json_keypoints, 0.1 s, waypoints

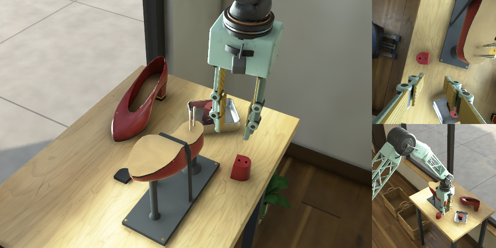R 824 -22 897, 1 -1 -100, 99 12 1, 51. Camera 591 616 1493, 36 -65 -67, -87 -49 1
{"arm": {"points": [822.1, -20.8, 1017.5, 788.4, -26.0, 897.0, 859.3, -17.2, 898.0]}}

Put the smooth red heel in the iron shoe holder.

{"arm": {"points": [777.1, 20.6, 1004.1, 741.9, 15.0, 884.0, 812.4, 26.9, 884.1]}}
